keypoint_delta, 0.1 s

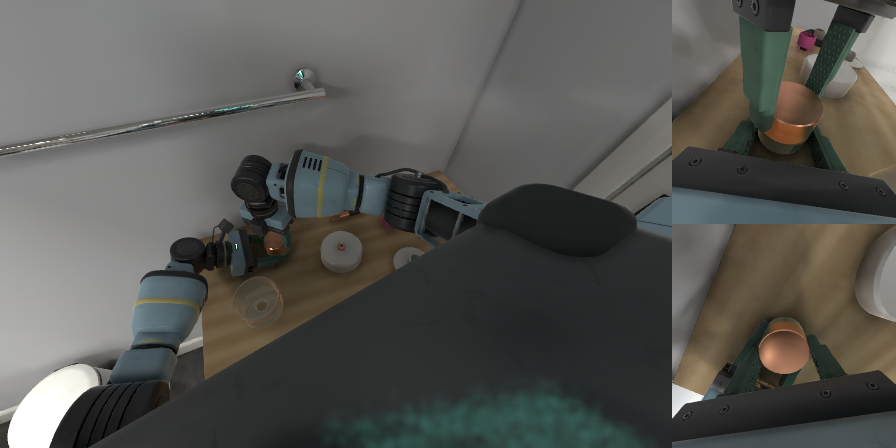R -160 526 358, 0 100 -1, 93 -1 -36, 60. L -164 566 355, 85 39 36, 39 0 -92, 61. Base. Head -30 52. Camera 581, 0 79 61, 100 0 0

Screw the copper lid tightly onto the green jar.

R500500501491500507509500495 L501500498511500484486500527 B500500500
